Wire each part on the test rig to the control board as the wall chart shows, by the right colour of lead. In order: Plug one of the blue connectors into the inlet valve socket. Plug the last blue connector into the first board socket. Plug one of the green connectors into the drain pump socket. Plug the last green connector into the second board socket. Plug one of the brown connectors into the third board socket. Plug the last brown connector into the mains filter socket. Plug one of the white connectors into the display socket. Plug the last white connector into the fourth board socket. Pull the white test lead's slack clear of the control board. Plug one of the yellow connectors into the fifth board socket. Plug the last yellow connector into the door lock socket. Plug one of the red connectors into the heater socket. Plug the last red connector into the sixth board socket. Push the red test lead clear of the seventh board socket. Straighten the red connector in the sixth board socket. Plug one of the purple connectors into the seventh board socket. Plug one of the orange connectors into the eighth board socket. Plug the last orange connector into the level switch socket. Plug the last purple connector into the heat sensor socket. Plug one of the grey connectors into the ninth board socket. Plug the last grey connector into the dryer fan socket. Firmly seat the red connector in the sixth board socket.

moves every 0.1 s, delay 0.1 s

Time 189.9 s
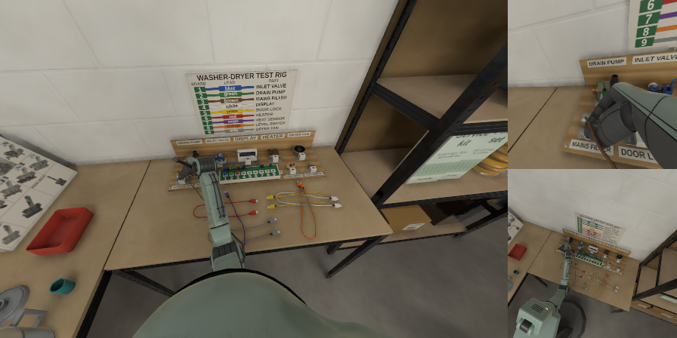C546 R408656393433573490497512599000t520545648i522570650m508554575r487552567e477651296 E483546

R499510499t502523491i503477490
R499512499499500499500
R499512499
R499512499
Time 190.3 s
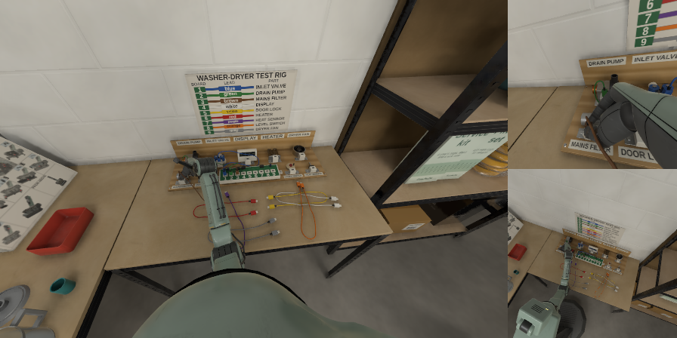C545 R408658394433573490497512599000t520545648i521570649m509554575r487552567e477651295 E483546

R499509499
R499508499
R499505499
R500501499
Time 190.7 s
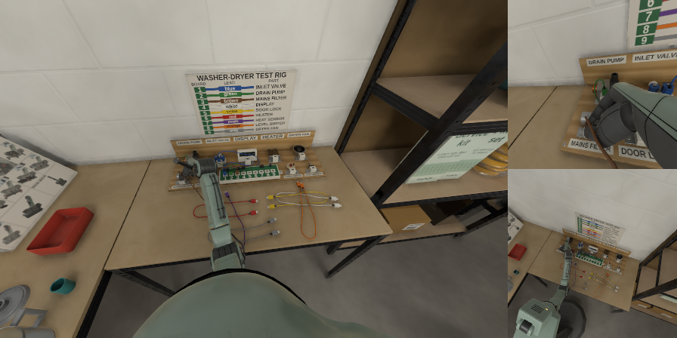C545 R408658393432573490497511599000t520545648i522570649m509554575r487552567e477651295 E483546

R500498499
R500497500
R500497500
hold
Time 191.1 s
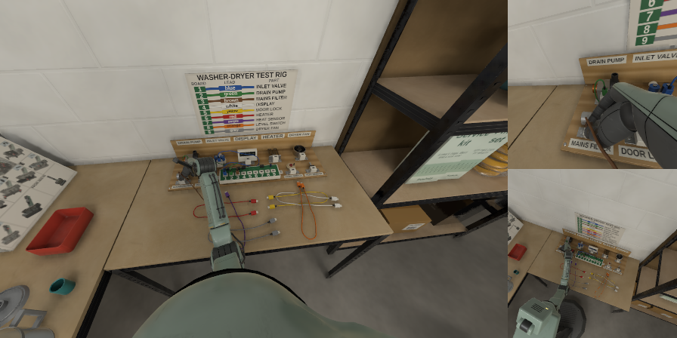C546 R408657393433574489498512599000t519545648i521570649m509554575r487552567e477651295 E483546

hold
R501500500
R501502499t503517494i503482494
Rt501506498i501494498
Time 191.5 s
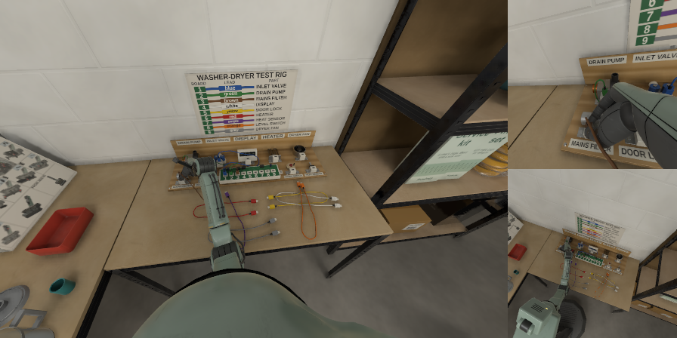C546 R408658393433573489497512599000t519545648i521570649m509554575r487552567e477651295 E483546

R500502500t500499500i500500499
R500502500i500500499
R500501499t500499500i500501500
hold
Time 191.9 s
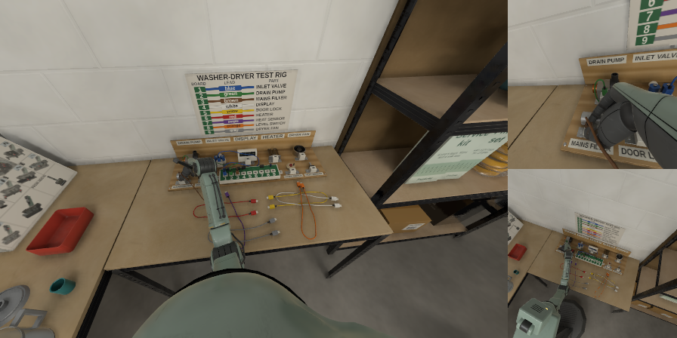C546 R408658393433573489497512599001t519543648i521573649m509554575r487552567e477651295 E483546

Rt500497500i500502500
hold
Rt500498500i499502500
hold
Rt500498500m500498503r500498504
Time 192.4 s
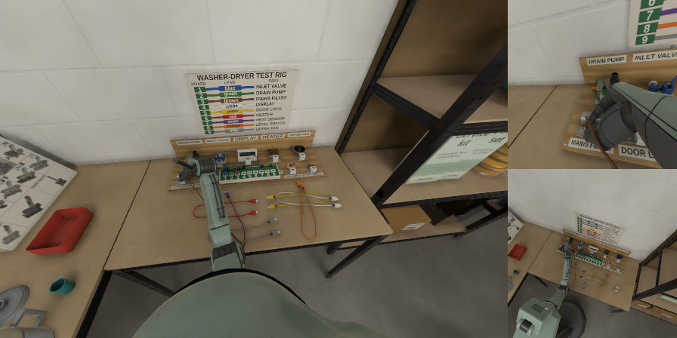C546 R408658393433573489497512599005t519541648i521575649m509554575r487552567e477651295 E483546

R500499500t501497500m500499505r500497507
R500498500m500499510r500497508
Rr500499507
Rt500499501m499500504r500500505
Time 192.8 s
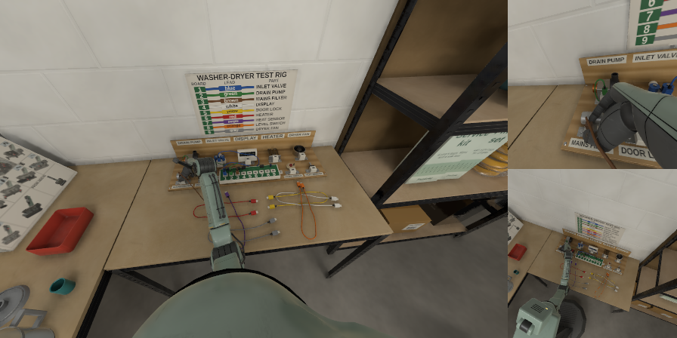C546 R408658393433573489497512599007t519538648i521575650m509552584r487548576e477651295 E483546

Rm499500503r500500503
Rr500500502
R502498500i500501501m500500503
R510491501m500501503
R521483503
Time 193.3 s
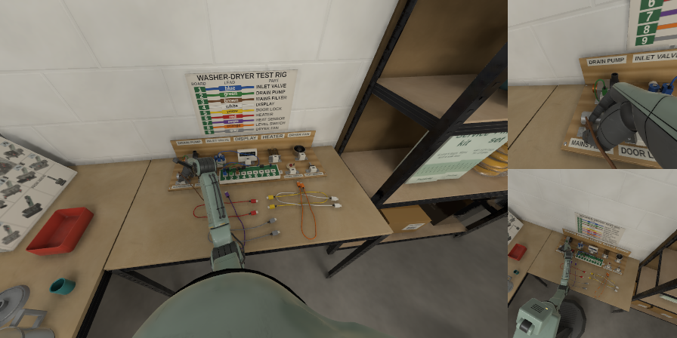C546 R409657393433573489497512599008t519537649i521576650m508552588r487549579e478651296 E483546

R534478502501500499500
R545476501502500498500
R551478498504501495500
R553482494506501492500t500499500
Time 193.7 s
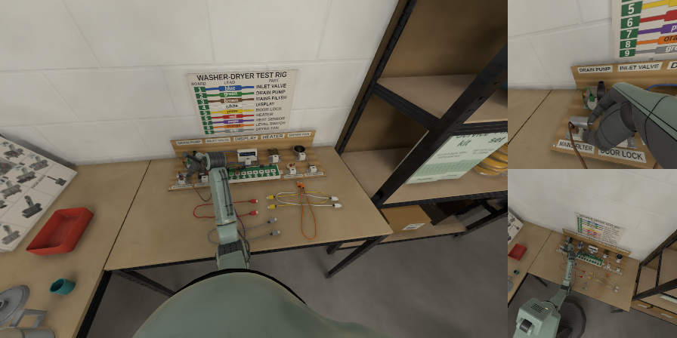C546 R425647394435575492499510600009t519537649i521576651m508553590r487549579e484651297 E483546

R554486492508501490500t500496500i499503500
R555489491508502489500
R555491490507502488500t500497500
R555493490507502487500
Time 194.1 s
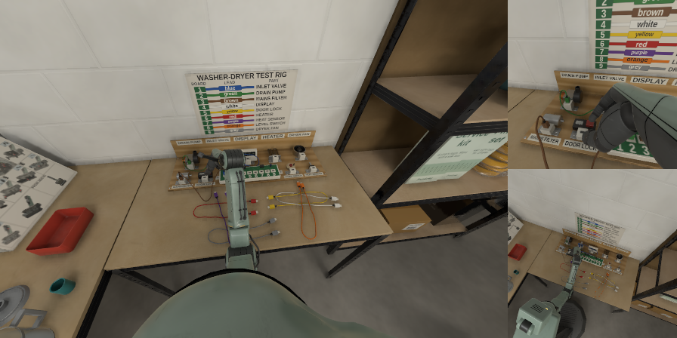C546 R450642391446584504503497600013t519534649i520579651m508553590r487549579e491654294 E483546

R555495489506502487500
R555497488506502486500
R555497488506502485500
R555498488505502485500
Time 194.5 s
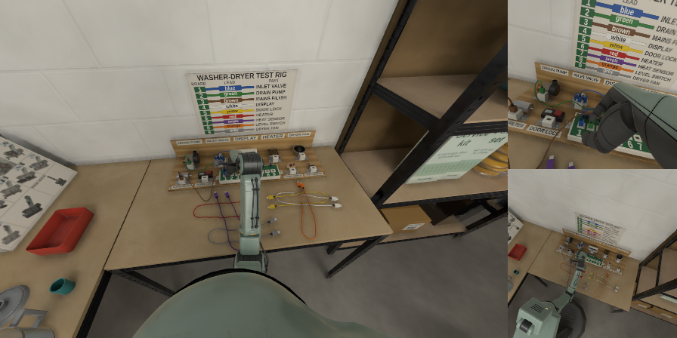C546 R475640386464592515504486599014t519533649i520579651m508553590r487549579e497656289 E483546

R555500488503502485500
R555500488503502484500
R554501487503502484500
R554503487502503483500
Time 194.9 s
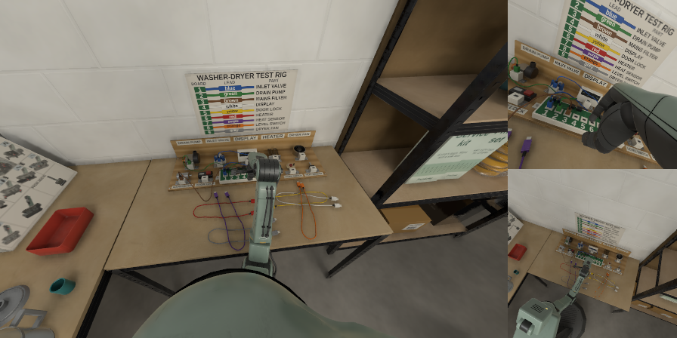C546 R500640381486597521504479598014t519533649i520579651m508553590r487549579e503658285 E483546

R554503488501503483500
R554504488500503483500
R554505487499503483500
R553505487499503483500
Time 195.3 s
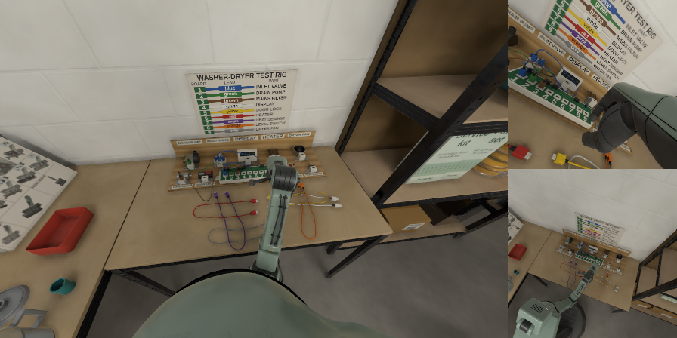C546 R525641376511597523502476597014t519533649i520579651m508553590r487549579e507659281 E483546

R553505488498504483500
R554507488497504482500
R553509488496504482500
R553510488495504482500
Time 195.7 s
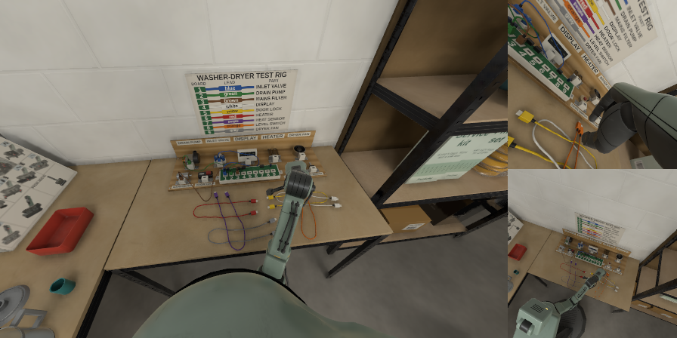C546 R550644370536591519502479598014t519533649i520579651m508553590r487549579e510660277 E483546

R553511489494504482500
R552512489493504483500
R551515489492505483500
R549518490491505483500
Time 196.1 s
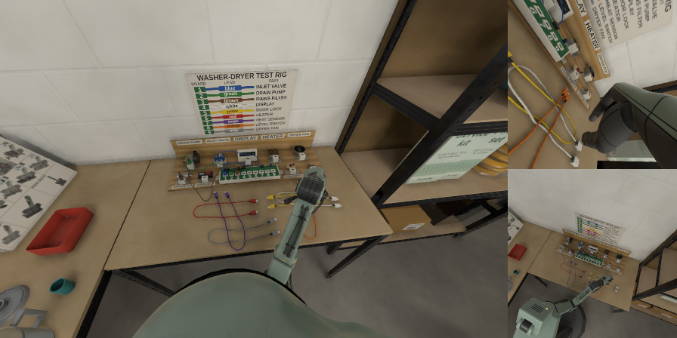C546 R574648365559581508503488599014t519533649i520579651m508553590r487549579e513661274 E483546

R539519492492504486500
R527518494494503490500
R516516496496501494500
R507513499499500497500
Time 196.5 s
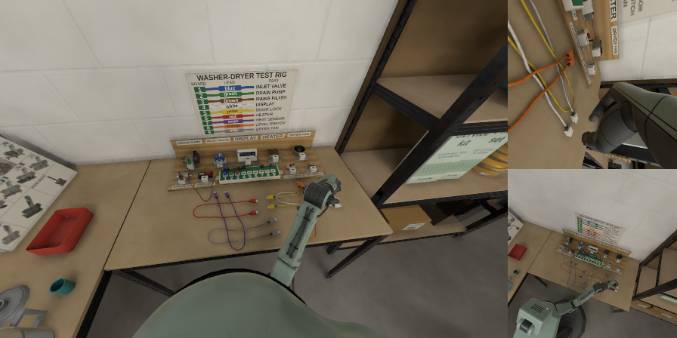C546 R590656361572570496508498600014t519533649i520579651m508553590r487549579e513661272 E483546

R502507500
hold
R500501500
hold
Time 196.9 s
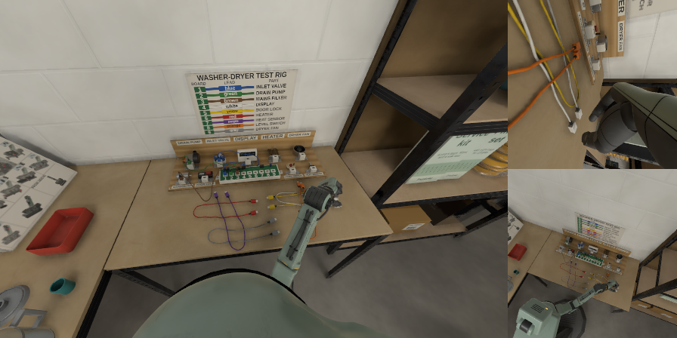C546 R591658361573568496507498600014t519533649i520579651m508553590r487549579e512662271 E483546

hold
hold
R501508499
R503517499500499500500
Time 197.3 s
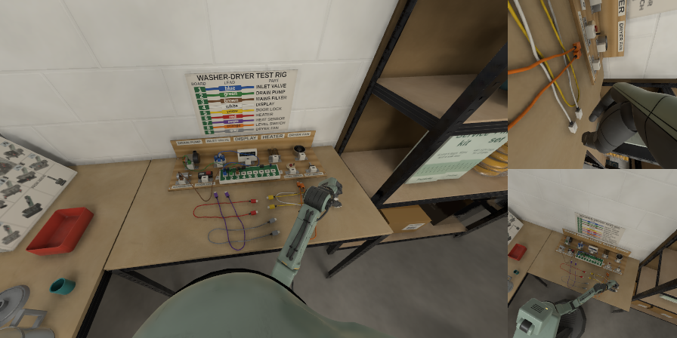C546 R592660360573568496507498600014t519533649i520579651m508553590r487549579e512662270 E483546

R504520499
R504518499
R502514499
R501510499
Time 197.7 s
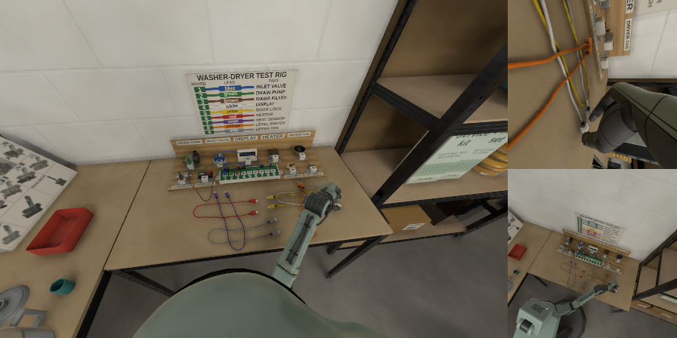C546 R593667360573568496507498600014t519533649i520579651m508553590r487549579e510663267 E483546

hold
R500501500
Rt501502500i500499500
Ri500498499
Rt501504500i501496500
Rt501506500i501494500
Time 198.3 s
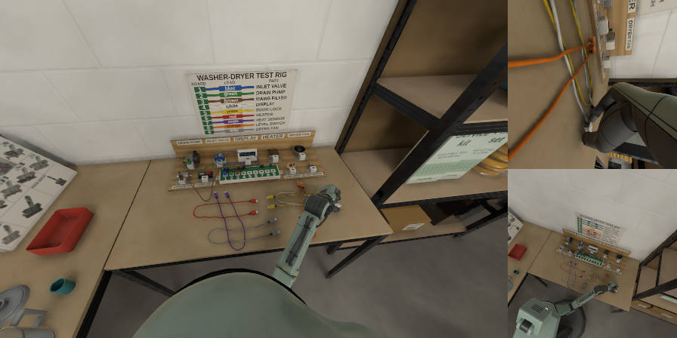C546 R593668360573568497507498600012t519534649i521577650m508553590r487549579e510663267 E483546

Rt501506500
Rt501506500i501493500
Rt500506500i501492500
Rt500506499i501492499
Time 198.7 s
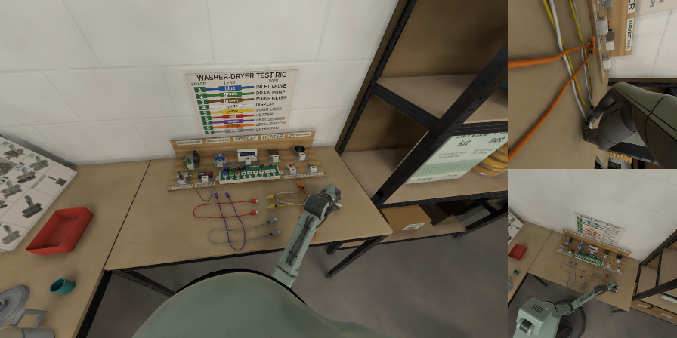C546 R593668360573568497507498600003t519541649i521573652m508553590r487549579e510663267 E483546

Rt500506498i501491497m500500499
Rt502515494i503482493m500500496r500500497
Rt503524491i505474489
Rt503525490i505473488m500500496r500500496
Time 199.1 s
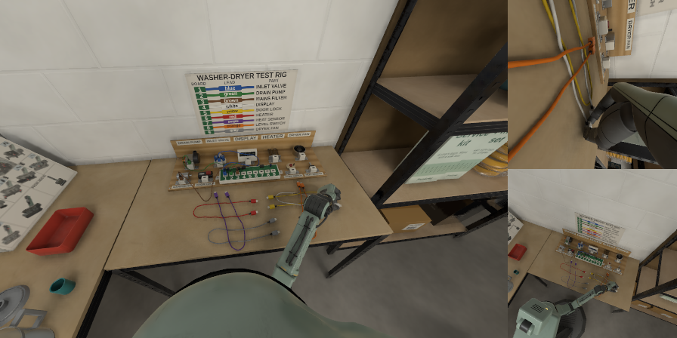C546 R593668360573568497507498600001t519542648i522571651m508553586r487549577e510663267 E483546

Rt503525491i505473489m500500496r500500497
Rm500500496r500500497
Rt505525491m500500496r500500497
Ri505474489m500500496r500501497
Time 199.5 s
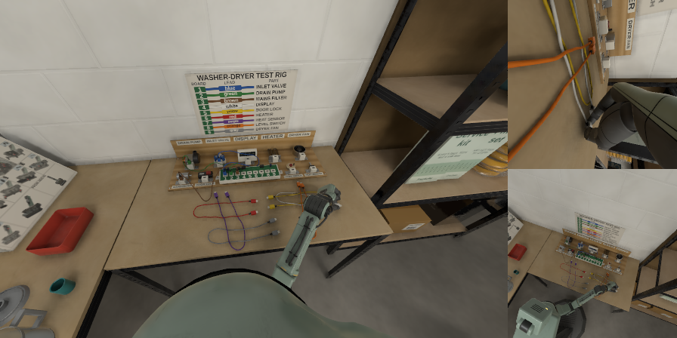C546 R593668360573568497507498600001t518542648i521571651m508553582r487549573e510663267 E483546

Rr500501497
R500499501m500500497r500501497
R497486501502499498500m500500497r500501497
R493470501506499496500t505522492i504477491m500501497
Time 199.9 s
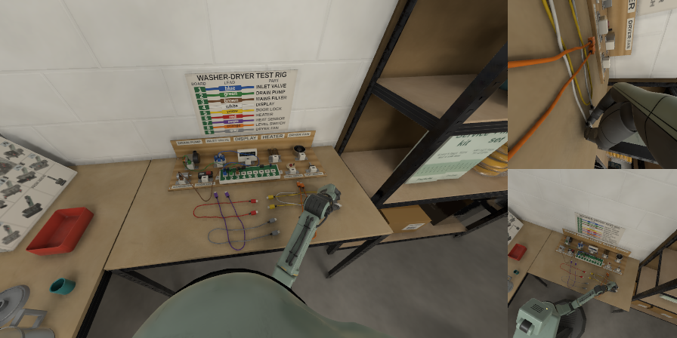C546 R593666360574567498506496600001t518542648i522571651m508553578r487550569e510663266 E483546

R489454501509499495500t504515496i502484495r500501498
R486443501511498493500t504511497i502487496r500502499
R482439503513498493500t504513496i502486495
R479439504514498495500t503516495i503483494
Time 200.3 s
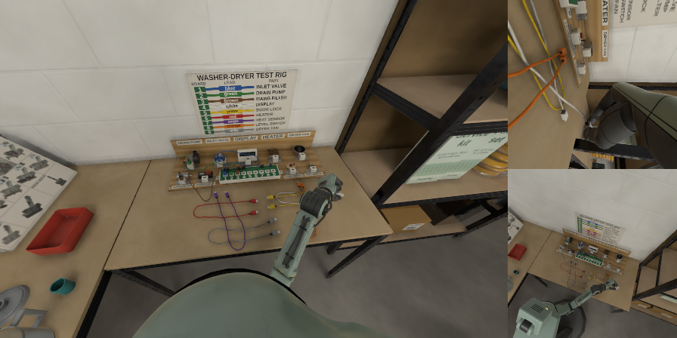C546 R587642362580560511502479598002t520541649i522571651m508554576r487552567e509664267 E483546

R477439504514498496500t503519494i503481493
R476439504514499496500t503521493i504479492
R476439504514499498500t503524491i504476490
R477439505515499500500t503526490i503474489
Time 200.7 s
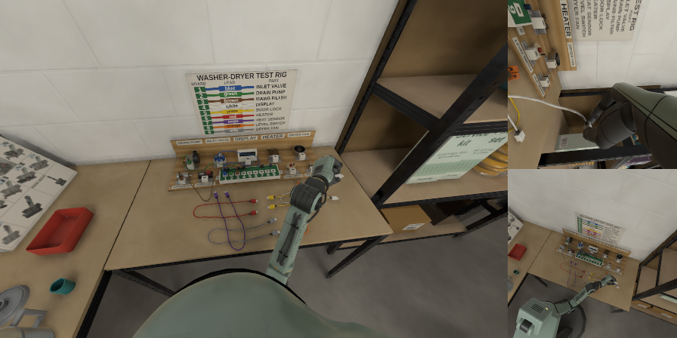C546 R576615364582552525499459591002t520542649i523570651m508554576r487552567e510662273 E483546

R479438505516500501500
R482437504517500502500
R485437502518501503500t503519494i503481493
R488436502518501504500t503512496i502488496
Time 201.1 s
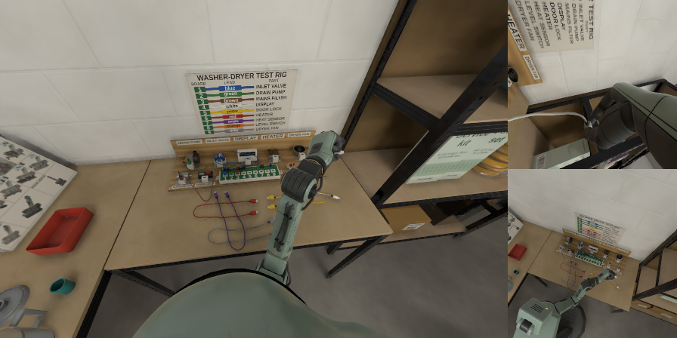C546 R568587366580546537501437577002t519542649i521570650m508554576r487552567e512656288 E483546

R492437501517502505500
R494439500517502506500
R497442500517502506500
R499444500516502507500
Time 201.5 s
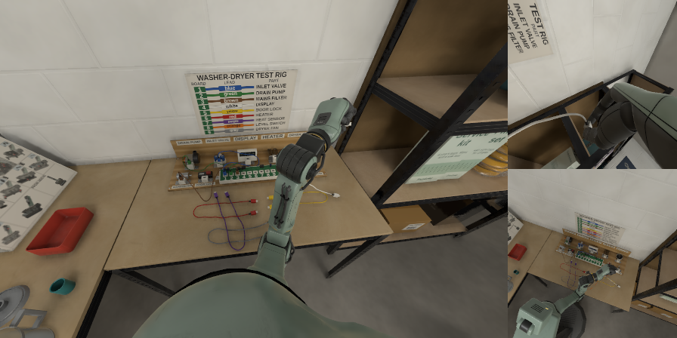C546 R565560366577543547509419558002t520541649i522571651m508554576r487552567e517643307 E483546

R500444499515502507500
R500444499514502507500
R500445499514501508500
R501445499514501509500
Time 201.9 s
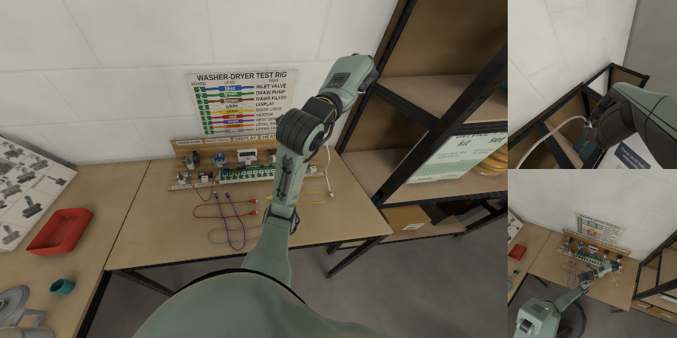C546 R565535367573541554521410539002t520541649i522571651m508554576r487552567e521624323 E483546

R503448499512502508500
R505452499510502508500
R510458500508502508500t502514496i502486496
R517466501505504507500t502513496i502488496
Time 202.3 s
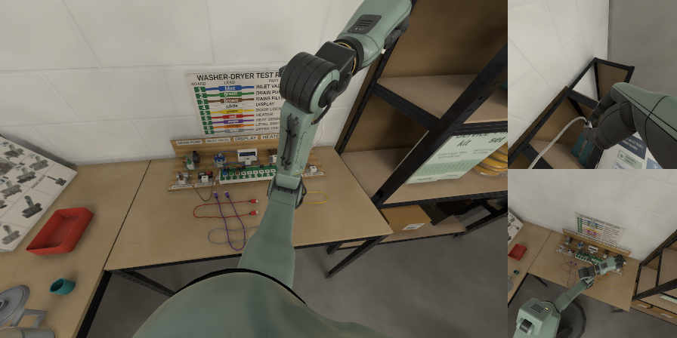C546 R568514367569542559534409524002t520541649i522571651m508554576r487552567e525602334 E483546

R529478502502506508500t502514496i502486495
R539490503499508510500t503516495i503483494
R545503504497510511500t503519494i503481493
R549513505495511513500t503522492i503479492
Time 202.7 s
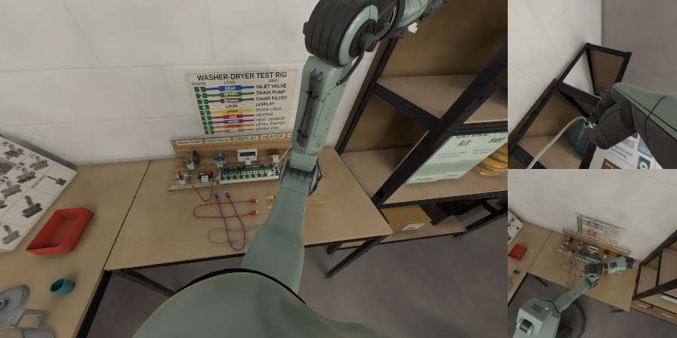C546 R583509368569553550550416520002t520541649i522570650m508554576r487552567e534590335 E483546

R550519505494511513500t503524492i503477491
R550521505493511513500t504526490i505475490
R551523505492512514500
R550524505491512514500i502474489
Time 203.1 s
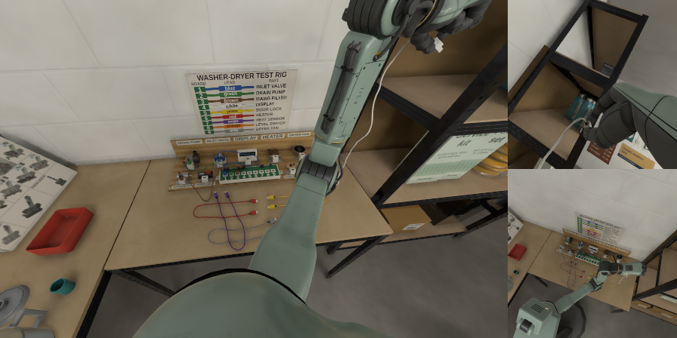C546 R605519369562572532570431518000t518543648i531569651m508554576r487552567e544584331 E483546

R547524505490510513500t506524491i495474488
R542525505489509511500t510522492i491475488
R532528503491507509500t515519493i491475487
R519532502494505507500t519521492i497475488
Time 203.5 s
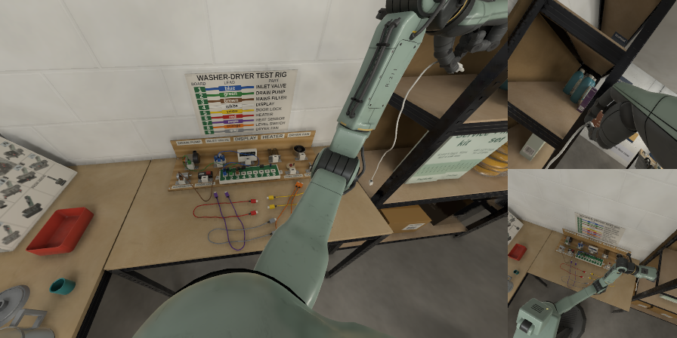C546 R623530370551585512584448516000t511545647i527568650m508554576r487552567e552577328 E483546

R503536500497503504500
R489538498501501501500t518523492i501480492
R474539496505498498500t510517495i502487496
R464540494506496497500t501515496i502489497
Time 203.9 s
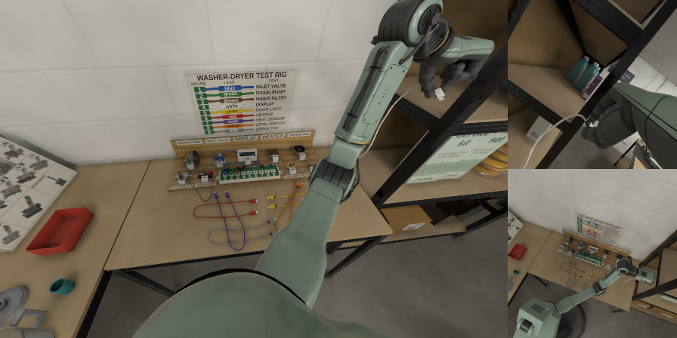C546 R619547369549586513585450514002t528541649i521570650m508554576r487552567e548592326 E483546

R458537494506495497500t495516495i502485495
R455535493506494497500t496518494i503481493
R451535493506493497500t498521493i504478492
R448535493505493498500t500523491i504476490
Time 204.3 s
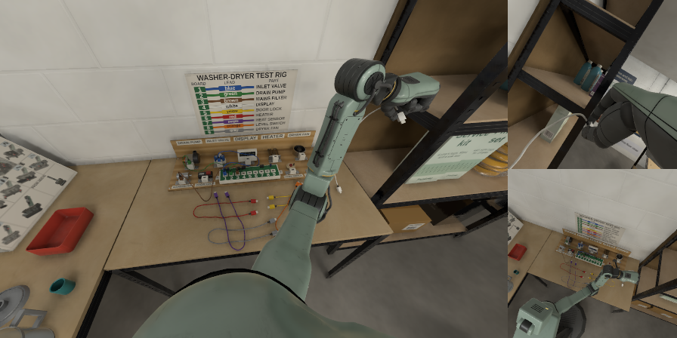C546 R600563367552581526581443516002t523542649i521571651m508554576r487552567e536616322 E483546

R446535492504492499500t501525490i505474489
R446536492505492501500
R446538494507492503500
R446539497508493505500i498473488
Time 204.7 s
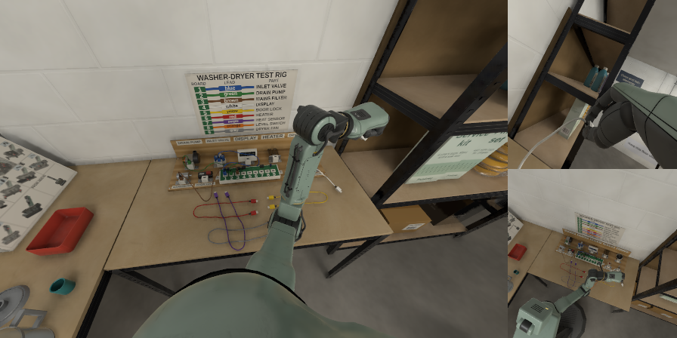C546 R576578364548578540578441520000t520543648i529570651m508554576r487552567e520636313 E483546

R447539502510494509500
R448540506511495512500t508524491i496473488
R448540508512496514500
R448539508512496515500t511524491
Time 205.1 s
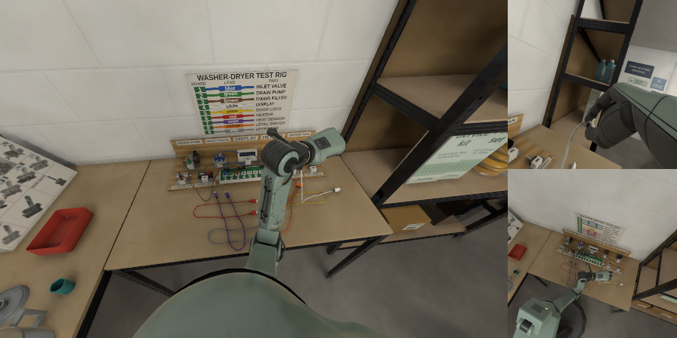C546 R553596367533576556585450517001t518542648i523570651m508554576r487552567e505650299 E483546

R447538505512496516500i503474489
R446537502512497516500
R446535501511497516500t502526490i504475490
R446532503509496517500
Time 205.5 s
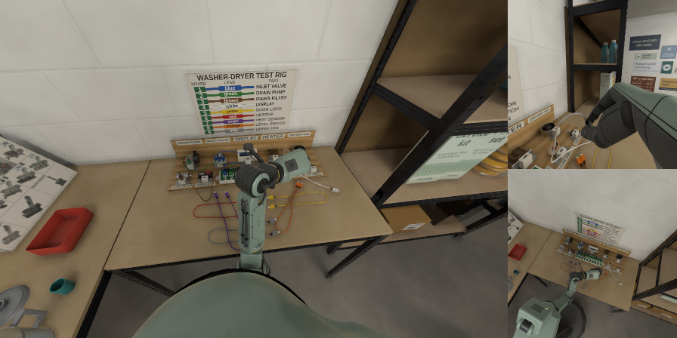C546 R528611369513569571594469513001t525542649i523570651m508554576r487552567e494660281 E483546

R450526510508496516500
R455520518507497515500
R459512525508499515500t500525490
R462507532509501516500
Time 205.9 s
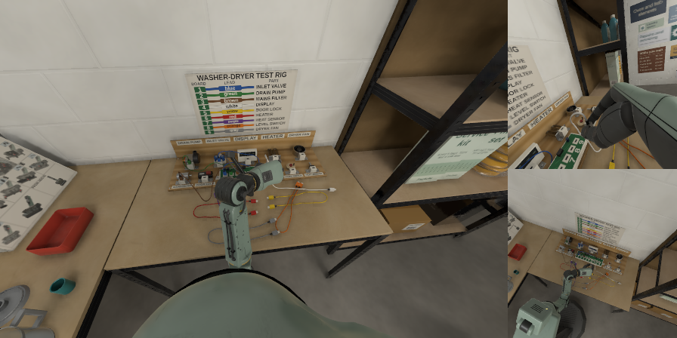C546 R507620376496561579599489513001t525542649i521570651m508554576r487552567e489662275 E483546

R466507542507503516500
R472509550504505514500
R479517552499505509500
R485525551495504505500
